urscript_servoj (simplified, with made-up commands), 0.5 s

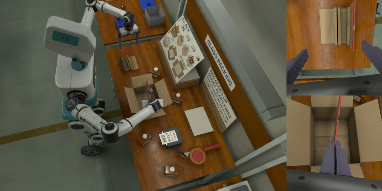R joints 121 45 -125 91 -37 60 -66, 495 -137 1044, -2 56 -83, 100 3 0, 2. L joints 134 77 -123 115 -74 92 -35, 375 359 1031, 0 -8 -100, -94 -33 2, 128. Torso joints 381. Base. Camera 339 -853 2454, 7 47 -88, 100 -7 5
right: servoj([2.1050, 0.7814, -2.1840, 1.5932, -0.6404, 1.0524, -1.1558])
right: rq_move(252)
left: servoj([2.3355, 1.3392, -2.1499, 2.0038, -1.2888, 1.6076, -0.6065])
left: rq_move(0)
set_torso([0.381])
set_base([0.000, 0.000, 0.0000])

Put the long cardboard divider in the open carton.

right: servoj([1.9489, 0.7369, -2.1643, 1.5133, -0.6530, 1.0326, -1.3093])
right: rq_move(254)
set_base([0.000, 0.000, -0.0002])
